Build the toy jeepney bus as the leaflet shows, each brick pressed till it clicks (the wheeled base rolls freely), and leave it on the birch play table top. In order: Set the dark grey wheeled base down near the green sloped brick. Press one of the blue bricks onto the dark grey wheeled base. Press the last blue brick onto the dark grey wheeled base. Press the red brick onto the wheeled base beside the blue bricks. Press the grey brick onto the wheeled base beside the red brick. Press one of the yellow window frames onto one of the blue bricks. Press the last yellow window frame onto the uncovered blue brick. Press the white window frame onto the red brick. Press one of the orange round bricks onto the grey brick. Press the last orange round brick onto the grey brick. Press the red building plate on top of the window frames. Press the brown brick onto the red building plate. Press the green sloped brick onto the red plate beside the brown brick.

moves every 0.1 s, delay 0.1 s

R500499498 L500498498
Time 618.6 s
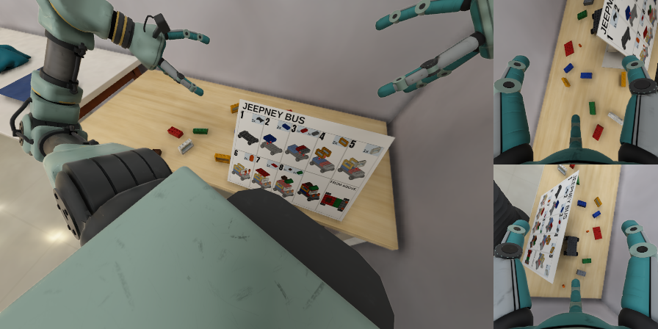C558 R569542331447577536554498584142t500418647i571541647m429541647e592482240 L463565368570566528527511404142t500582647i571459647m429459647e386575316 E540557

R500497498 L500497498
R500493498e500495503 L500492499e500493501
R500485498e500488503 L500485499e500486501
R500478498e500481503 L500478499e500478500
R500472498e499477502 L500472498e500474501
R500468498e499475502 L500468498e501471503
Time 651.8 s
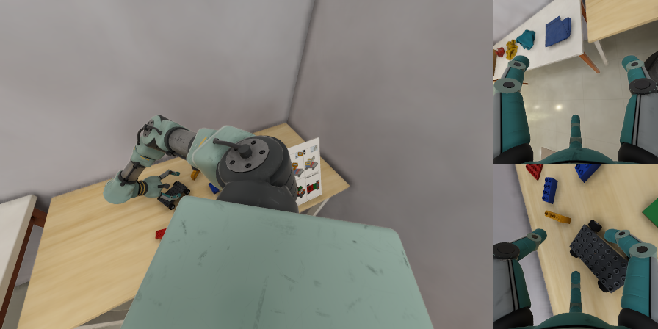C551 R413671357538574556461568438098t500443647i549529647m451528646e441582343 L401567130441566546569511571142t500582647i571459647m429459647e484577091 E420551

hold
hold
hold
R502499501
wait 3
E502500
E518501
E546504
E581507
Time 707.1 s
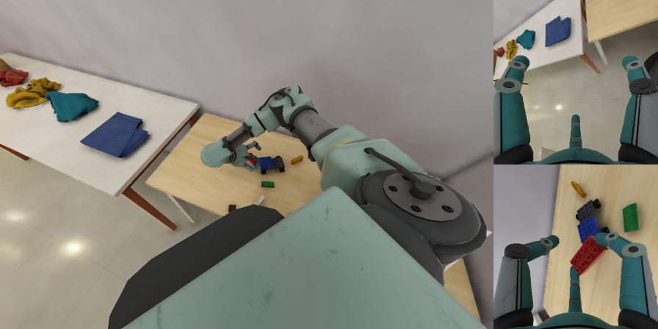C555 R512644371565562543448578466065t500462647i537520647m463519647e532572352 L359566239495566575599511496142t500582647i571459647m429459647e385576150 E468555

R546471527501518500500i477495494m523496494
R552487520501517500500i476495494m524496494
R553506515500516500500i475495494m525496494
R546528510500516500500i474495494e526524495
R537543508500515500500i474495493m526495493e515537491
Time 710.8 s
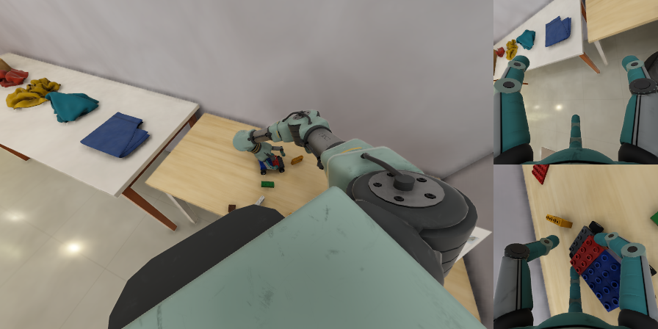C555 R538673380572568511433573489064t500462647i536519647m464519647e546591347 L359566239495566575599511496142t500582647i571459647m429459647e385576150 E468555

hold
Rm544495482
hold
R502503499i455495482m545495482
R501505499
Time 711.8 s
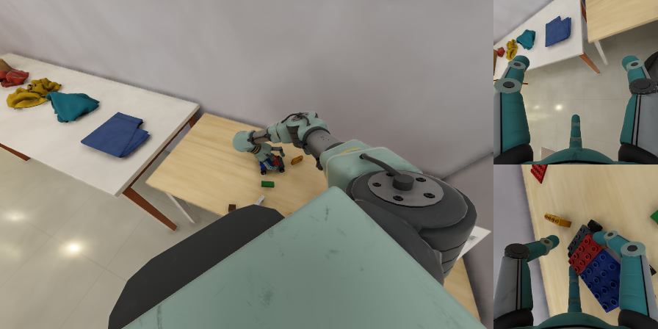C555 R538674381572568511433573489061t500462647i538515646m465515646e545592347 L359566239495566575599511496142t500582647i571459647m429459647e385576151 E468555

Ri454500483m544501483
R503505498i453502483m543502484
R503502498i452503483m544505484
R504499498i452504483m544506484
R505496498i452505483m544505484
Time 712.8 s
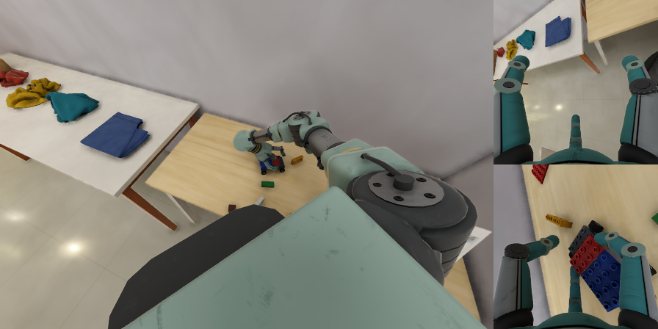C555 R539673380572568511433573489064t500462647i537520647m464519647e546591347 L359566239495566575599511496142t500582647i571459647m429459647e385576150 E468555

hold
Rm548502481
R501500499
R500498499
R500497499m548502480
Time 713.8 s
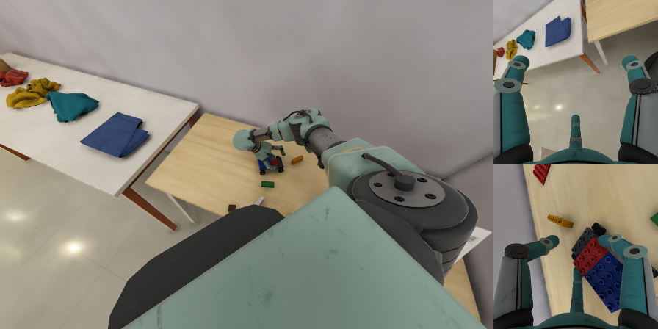C555 R538672380572568511433573489069t500462647i536527647m464526647e546590347 L359566239495566575599511496142t500582647i571459647m429459647e385576150 E468555

R502499499i451494480m548494480
Ri452493480
Rm547493480
Ri452492480
Rm547492480
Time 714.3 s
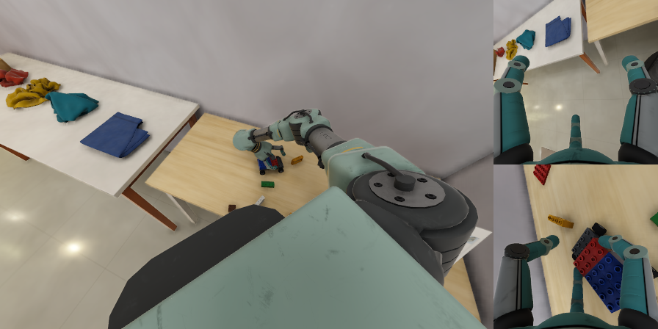C555 R538671380572568511433573489069t500462647i536527647m464526647e547590347 L359566239495566575599511496142t500582647i571459647m429459647e385576150 E468555

hold
Ri453491481m546491481
hold
R503497500i454490481
R506494500499500502500m546490481
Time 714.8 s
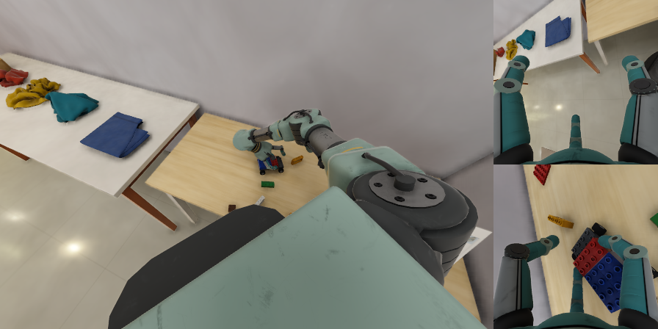C555 R539671380572568511433573489069t500462647i536527647m464526647e547590347 L359566239495566575599511496142t500582647i571459647m429459647e385576150 E468555

R507492500i454489481m545490481
R505493500499500502500m545489481
Ri455488481
Rm544488482
Ri455488482
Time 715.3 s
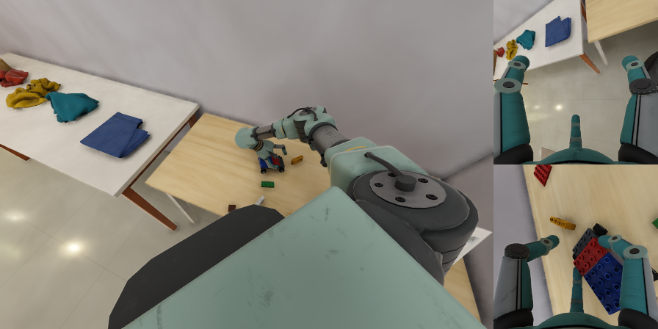C555 R540670380571570510431572488068t500462647i536526647m464525647e550588347 L359566239495566575599511496142t500582647i571459647m429459647e385576150 E468555

Ri456487482m544488482
Rm544488482
Ri457487482
Ri457487482m543488482
Ri457487482
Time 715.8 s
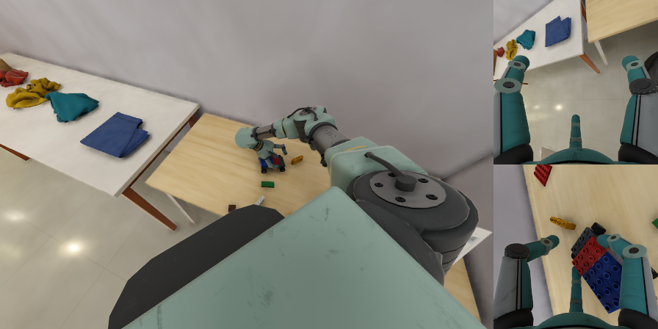C555 R540670380571570510431572488066t500462647i536523647m464522647e550588347 L359566239495566575599511496142t500582647i571459647m429459647e385576150 E468555

hold
hold
R504496500500500502500
R507493500500500503500
R508493501
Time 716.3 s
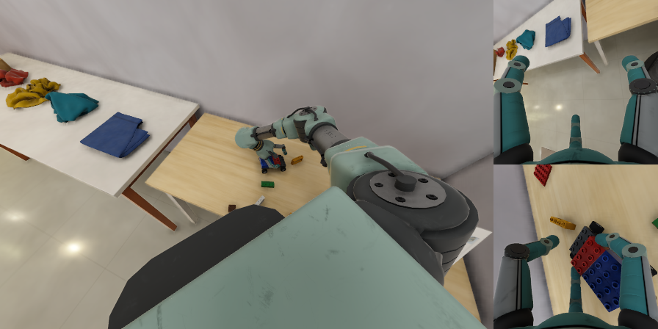C555 R540669380570570510431571488065t500462647i537521647m464521647e552587348 L359566239495566575599511496142t500582647i571459647m429459647e385576150 E468555

hold
hold
hold
hold
R502496501498502500500
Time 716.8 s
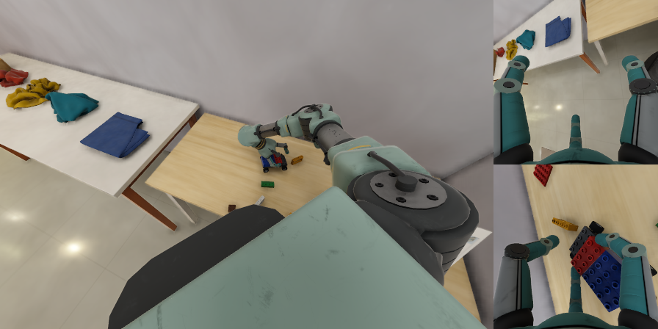C555 R542668380569571510430570488065t500462647i537521647m464521647e553586348 L359566239495566575599511496142t500582647i571459647m429459647e385576150 E468555

R505495504497503499500
R506497506497504499500
R506502505497503499500
hold
hold
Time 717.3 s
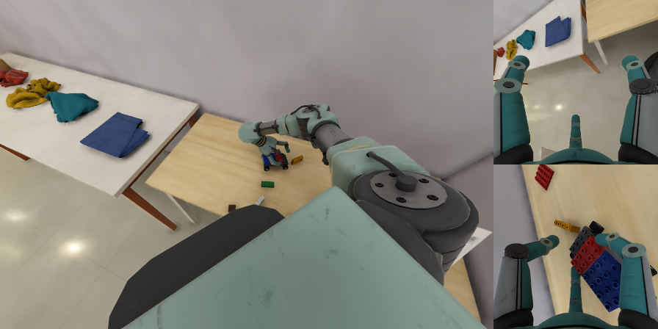C555 R543668382571571504430571488065t500462647i537521647m464521647e551587348 L359566239495566575599511496142t500582647i571459647m429459647e385576150 E468555

R501499500500501500500
hold
hold
R501499499
R500499499
R494501498502499499500
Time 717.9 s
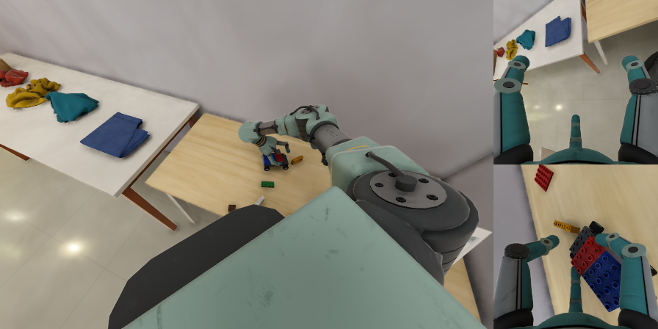C555 R543668382571570504430571489065t500462647i537521647m464521647e551587348 L359566239495566575599511496142t500582647i571459647m429459647e385576150 E468555

R488504496504498499500
R483506494505497498500
R483506494505498498500
R488506495
R495506497502499500500
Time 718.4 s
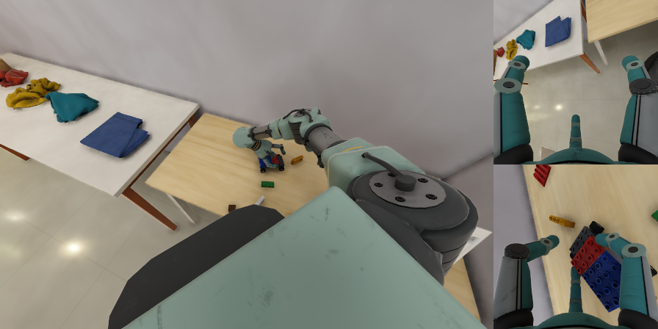C555 R537671380573568510433573491065t500462647i537521647m464521647e545590347 L359566239495566575599511496142t500582647i571459647m429459647e385576150 E468555

R500505499
R502504500
R502502500500500500500
R501500499
hold
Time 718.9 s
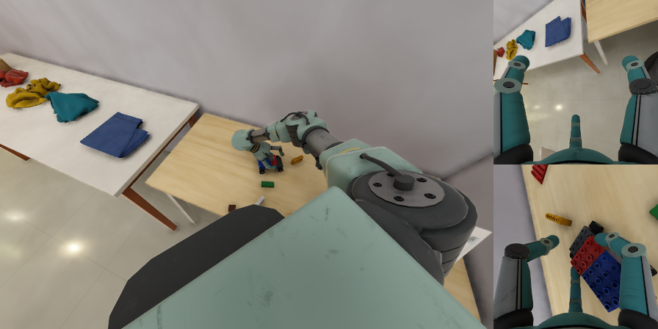C555 R537673381573568511433573491064t500462647i536520647m464520647e544591346 L359566239495566575599511496142t500582647i571459647m429459647e385576150 E468555

Ri457492483
hold
hold
Rm543492483
Ri456492483
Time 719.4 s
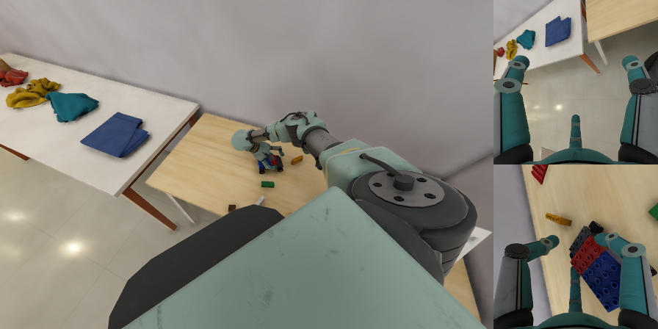C555 R537673380573568511433573491064t500462647i536520647m464520647e544591346 L359566239495566575599511496142t500582647i571459647m429459647e385576150 E468555

Ri456493482m544492482
Rt500494500i461496485m539496485
R502499500t500485500i468501489m533500489
R502498500t500484500i471503491m529503491
R503498500i473504492m528504492
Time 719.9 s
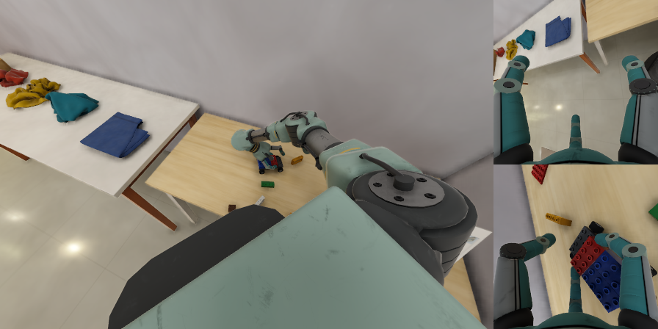C555 R537673381573568511433573491074t500450647i537522646m464522646e544591346 L359566239495566575599511496142t500582647i571459647m429459647e385576150 E468555

R503498499i474504493m525504493
R503498499i476503494m524503494
R503499500i477502494m523502494
R503499500t500497500i481504496m519503496
Ri483504496m517504496
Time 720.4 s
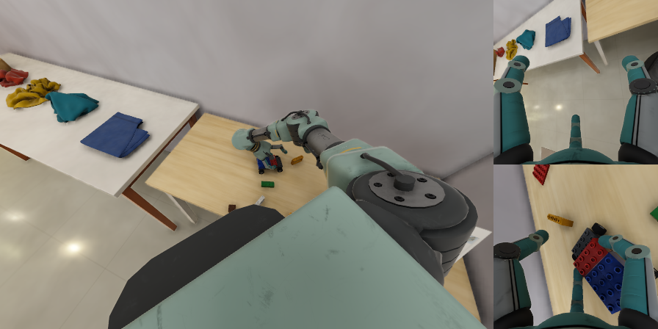C555 R538672381573568511433573491081t500445647i537527646m463527646e545590347 L359566239495566575599511496142t500582647i571459647m429459647e385576150 E468555

Ri485505497m514505497
Ri486505498m513505498
Ri490502499m511504498
Ri492502500m509504499
Ri494502500m506503499
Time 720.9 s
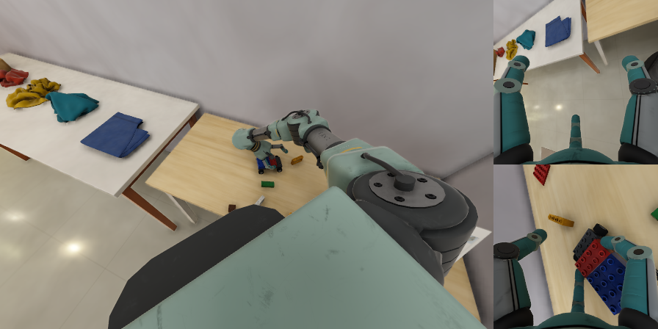C555 R538671381572568511432573491086t500443647i538530646m463531646e545590347 L359566239495566575599511496142t500582647i571459647m429459647e385576150 E468555

Ri496502500m504503500
Ri497502500m502503500
Ri499501501m500503501
Ri501501501m498503501
Ri503501501m496502501
R501500499i504501500m495501500
Ri507499500m492496500
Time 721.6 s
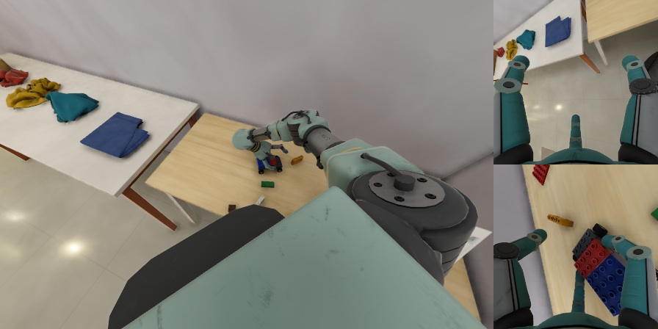C555 R538672381572568510432573491091t500443647i540531647m460533647e545590346 L359566239495566575599511496142t500582647i571459647m429459647e385576150 E468555

Ri508497500m492496500
Rm494496500
hold
R501498500
R501493500
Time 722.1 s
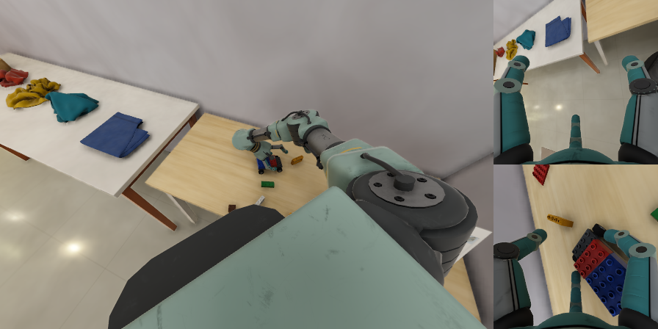C555 R538672381573568511433573491097t500443647i548528647m451528647e545590346 L359566239495566575599511496142t500582647i571459647m429459647e385576150 E468555

R501487500t500506500i497498500m504498500
R502482499t500513500i491494500m510494500
R502481499500500502500
R502487499499500509500t500510500i490494500m510494500
R501494499497500516500t500511500i490494500m510494500
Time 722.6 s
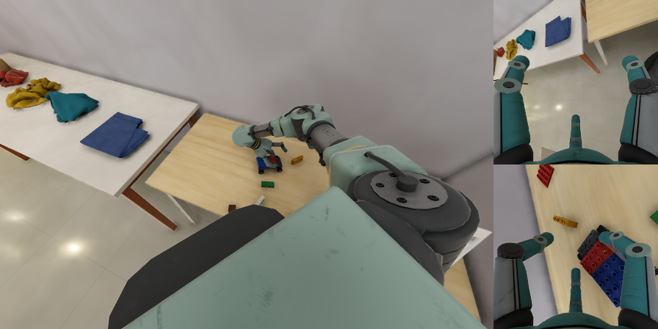C555 R538666380568572510428569491072t500457647i539522647m462522647e550586348 L359566239495566575599511496142t500582647i571459647m429459647e385576150 E468555

R502500499496500521500t500512500i489494500m511494500
R501501500497500523500t500512500i489494500m511494500
R501502500497500524500t500513500i488493500m511494500
R501502499497500524500t500513500i488493500m511493500
R501502499497500524500t500511500i489493500m511493500
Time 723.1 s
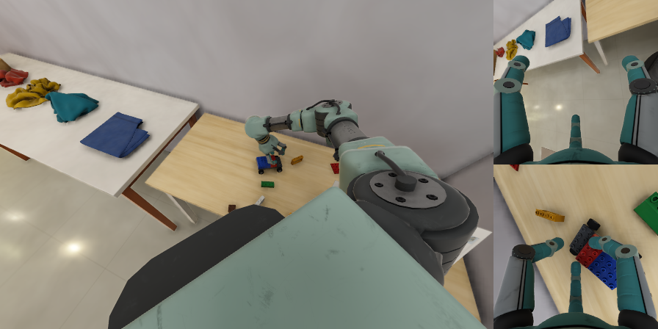C555 R537668380540592506409540488034t500477647i522513647m478513647e567582347 L359566239495566575599511496142t500582647i571459647m429459647e385576150 E468555

R501502499497500522500t500505498i493496497m507496497
R501501500498500515500t500514494i482490491m518490491
R501500500t500504499i494497498m505497498
Rt500510497i488493495m512493495
Rt500494503i507504504m493504504
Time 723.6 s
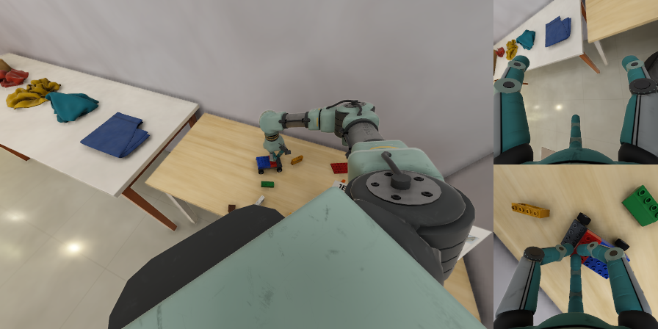C555 R536668380524597504404524487007t500487644i509505643m490506643e576581344 L359566239495566575599511496142t500582647i571459647m429459647e384576150 E468555

Rm494504504
R501500499t500493503
R499504499500501500500
R497508498
R497509499
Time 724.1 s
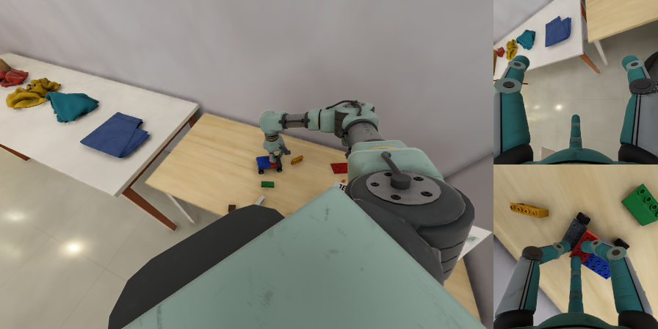C555 R536670380524597503404524488020t500481647i516509646m485509647e575582344 L359566239495566575599511496142t500582647i571459647m429459647e384576150 E468555

R499508499
R500507500
R501507499
R501508499
R502511499i500502501m498502501
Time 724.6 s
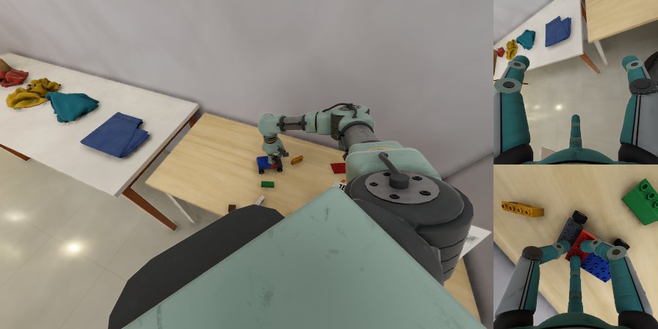C555 R535673381524597504404524488018t500481647i516506645m485506645e574584345 L359566239495566575599511496142t500582647i571459647m429459647e385576150 E468555

R502513499i500503502m498504502
R502515498i501505503
R503517498m497507504
R503517499i502508504m497508504
R504519498i503509505m495510505
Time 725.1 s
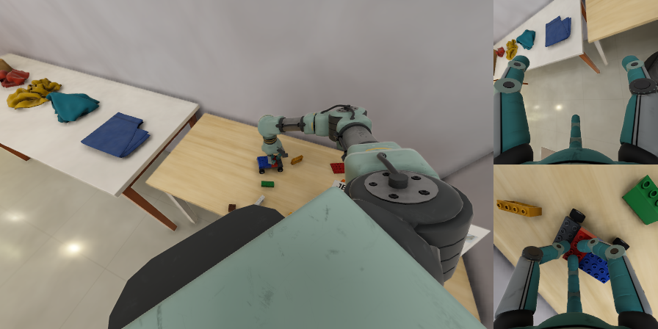C555 R535674382524597504404524488016t500481647i515502643m486502643e573585345 L359566239495566575599511496142t500582647i571459647m429459647e385576151 E468555

R504521498i504510506m494511506
Ri504513507m493513506
R504519498i505516508m493518507
R505513498i506518508m492520508
R505508498i506520509m492522508
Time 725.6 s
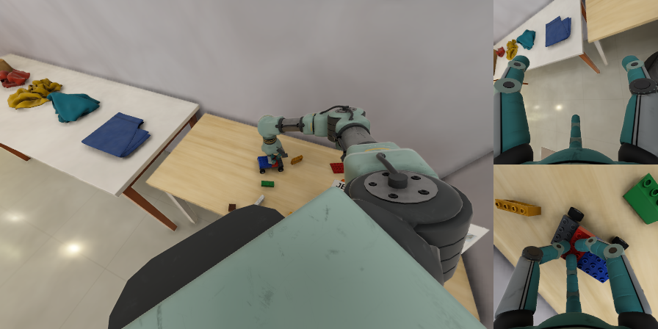C555 R535674383524597504404524488015t500481647i515501644m486502644e573585346 L359566240495566575599511496142t500582647i571459647m429459647e385575152 E468555

R506504498i507521508m491523508
R506502498i507520507m490521507
R505501498i507518505m489518505
R505500498
R505498498i507512503m490511503
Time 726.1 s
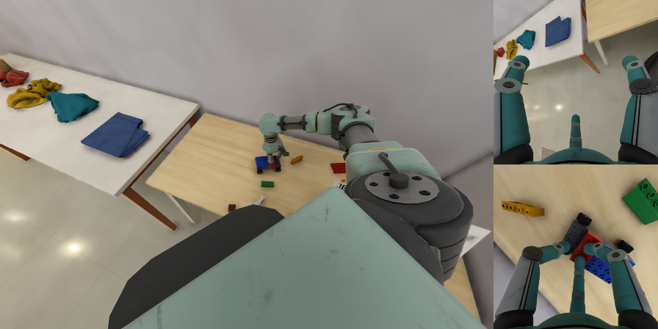C555 R536672381523597504404524488029t500481647i514520648m485520648e574583344 L359566239495566575599511496142t500582647i571459647m429459647e384575151 E468555

R505495498i507508503m491507503
R504490498i506504502m493503502
R502486499t500496500i508501501m492500501
R500483499t500493500i508498499m491497499
R499484499i503491497m498491497
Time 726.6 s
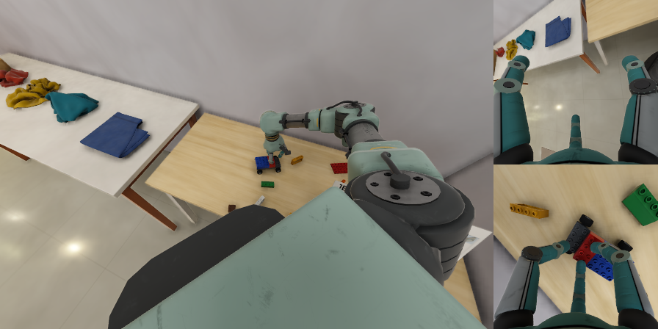C555 R536668380524597503404524487043t500478647i522524650m475523650e576581344 L359566239495566575599511496142t500582647i571459647m429459647e384576150 E468555

R500489499i500489497m502490497
hold
hold
Ri499498499
Rm501499499
B499499500
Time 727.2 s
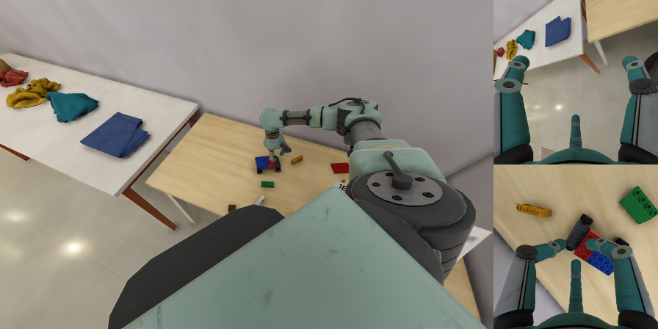C555 R536665380524597503404524488036t500474647i522513647m477514647e577580344 L359566239495566575599511496142t500582647i571459647m429459647e384576150 E468555

B495496499
B486490498
B476482496
B467475495
B460470494
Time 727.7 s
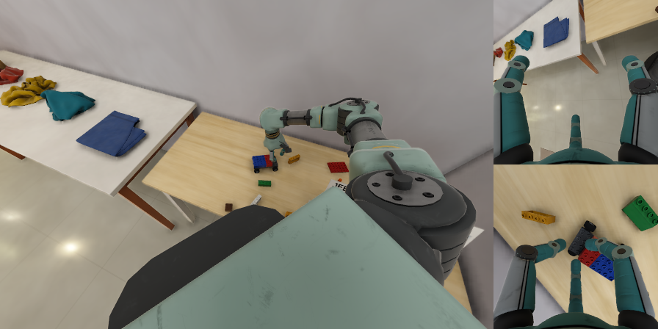C556 R538665379525597503404525488035t500474647i522513647m478513646e583579342 L360567238496566575599511496142t500582647i571459647m429459647e390576148 E468555

B454466493
B450463493
B448461493
B448461492
B449462492
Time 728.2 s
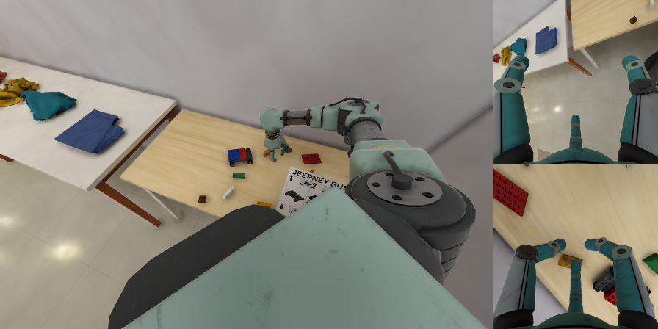C555 R536665380524597503404524488035t500474647i522513647m478513646e581580343 L359566238495566575599511496142t500582647i571459647m429459647e388576149 E468555

B452465493
B457468494
R499498499 B464473494
B472479495
B481486497
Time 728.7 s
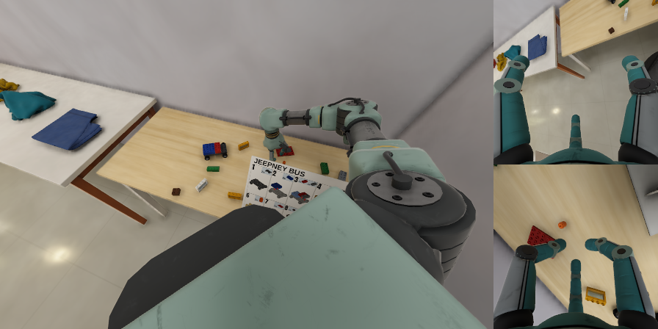C555 R535665381524597503404524488035t500474647i522513647m478513646e576580344 L358565239495566575599512496142t500582647i571459647m429459647e384575150 E468555

B490493499
hold
hold
hold
R502499499
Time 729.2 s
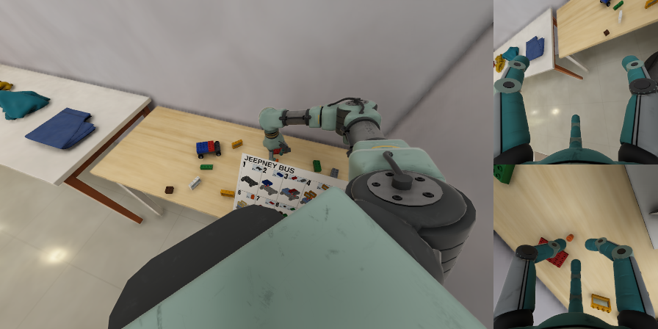C555 R536665380524597503404524487035t500474647i522513647m478513646e577580344 L358566239495566575599511496142t500582647i571459647m429459647e385575150 E468555

hold
hold
hold
hold
hold
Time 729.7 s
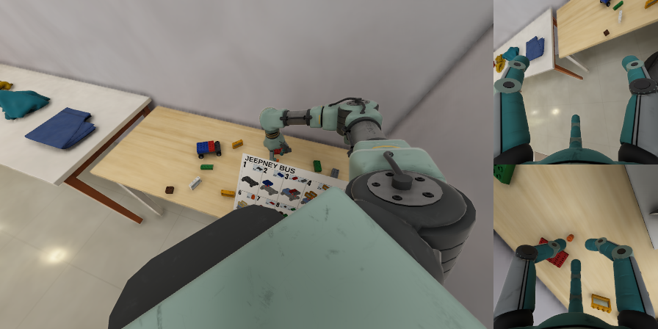C555 R536665380524597503404524488035t500474647i522513647m478513646e576580344 L359566239495566575599512496142t500582647i571459647m429459647e384576150 E468555

hold
hold
hold
R513491497500502498500t500495500i505503500m496502500
R526485494500505496500t500487500i512507500m488506500
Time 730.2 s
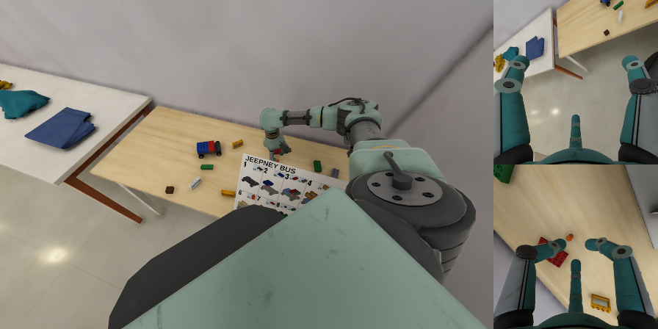C555 R536665380524597503404524488035t500474647i522513647m478513646e578579344 L359566239495566575599511496142t500582647i571459647m429459647e385576150 E468555

R543484490501509493500t500479500i518511500m482510500
R554489487501512491500t500478500i519511500m480511500
R562494485500513489500i514508500
R565499485499514489500
R566502485499514489500m497502500
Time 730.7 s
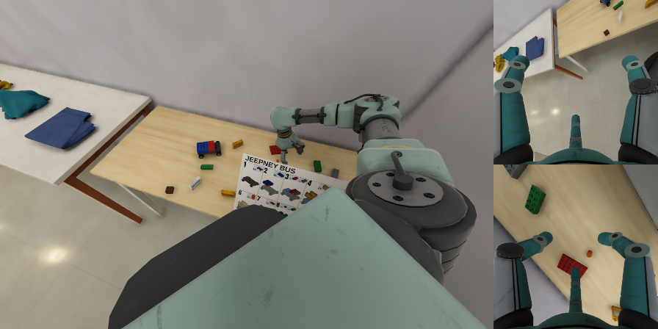C555 R560660375537593499407537504087t500448647i544526647m456525647e589574340 L359566239495566575599511496142t500582647i571459647m429459647e384576150 E468555

R566503486499514488500
R565505486498514488500
R564506486498514489500
R564508485497514489500
R565510485497514489500
